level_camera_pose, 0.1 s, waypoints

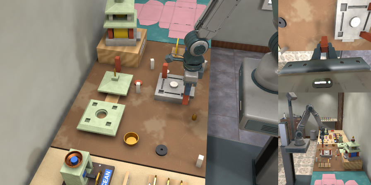R 193 726 716, 0 100 0, 15 0 99, 21. Base. Camera 873, 0 72 69, 100 0 0
R548681429500600500515500599021 B500500500

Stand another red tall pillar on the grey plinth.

R551681444500600500516500599011
